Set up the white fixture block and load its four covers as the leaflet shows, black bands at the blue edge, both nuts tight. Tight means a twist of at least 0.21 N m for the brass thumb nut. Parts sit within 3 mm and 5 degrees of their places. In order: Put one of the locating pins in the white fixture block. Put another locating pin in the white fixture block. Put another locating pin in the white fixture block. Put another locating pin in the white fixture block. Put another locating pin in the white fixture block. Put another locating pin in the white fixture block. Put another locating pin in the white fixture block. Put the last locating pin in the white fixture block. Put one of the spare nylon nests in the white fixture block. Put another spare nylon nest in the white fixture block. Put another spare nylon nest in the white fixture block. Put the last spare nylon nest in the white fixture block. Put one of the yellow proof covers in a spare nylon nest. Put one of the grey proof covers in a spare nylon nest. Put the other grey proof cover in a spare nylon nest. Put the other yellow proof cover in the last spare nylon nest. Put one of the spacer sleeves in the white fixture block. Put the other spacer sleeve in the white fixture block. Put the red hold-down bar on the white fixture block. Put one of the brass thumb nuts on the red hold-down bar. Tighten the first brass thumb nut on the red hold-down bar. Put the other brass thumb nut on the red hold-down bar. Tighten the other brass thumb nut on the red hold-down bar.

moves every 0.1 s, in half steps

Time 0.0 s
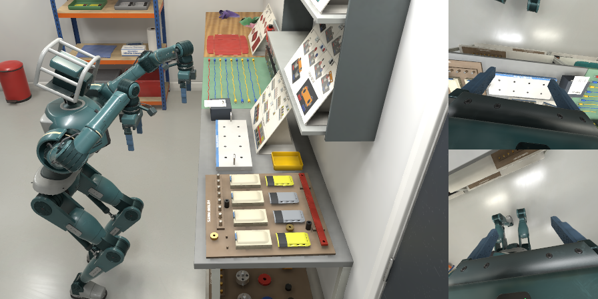C534 R419712572500600500490500401110e379692519 L462706657501600500509500600110e415685704

hold
R500496500 L500496500
R500486500e500486500 L500486500e500486500
R500472500e500470500 L500472500e500472500
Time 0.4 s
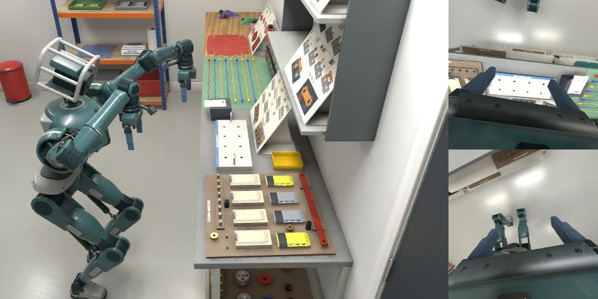C534 R419710572500600500490500401110e379691520 L462703657501600500509500600110e415684704

R500460500e500460500 L500458500e500460500
R500450500e502454502 L500450500e498454496
R500446500e502452504 L500446500e499452494
R500452500e500454502 L500452500e498456496
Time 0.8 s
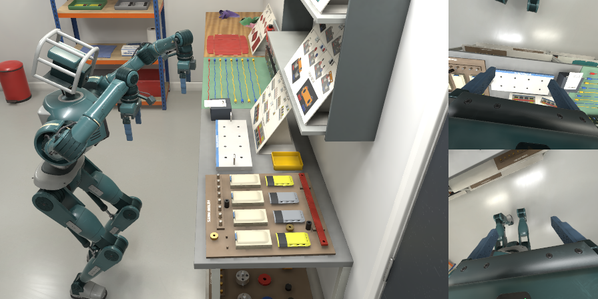C534 R419699572500600500490500401110e379682520 L462693657501600500509500600110e415675703

R500460500e500460500 L500460500e500458500
R500460500e500460500 L500462500e500460502
R500458500e500460500 L500460500e500460500
R500460500e500460500 L500460500e500460500
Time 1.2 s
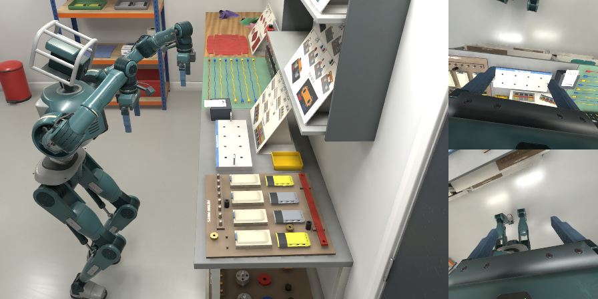C534 R419691572500600500490500401110e379673520 L462685657501600500509500600110e415666703

R500462500e500460498 L500462500e500460502
R500462500e500460498 L500460500e502458502
R500458500e500456500 L500456500e500456500
R500456500e500456500 L500456500e500456500
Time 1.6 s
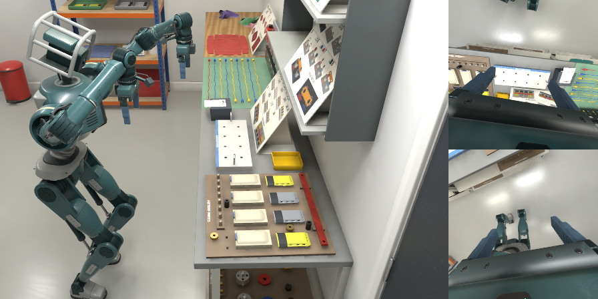C534 R419682572500600500490500401110e379664520 L462676657501600500509500600110e415658703

R500460500e500458500 L500460500e500458502
R500468500e500462496 L500468500e503462506
R500482500e498474496 L500482500e503476506
hold
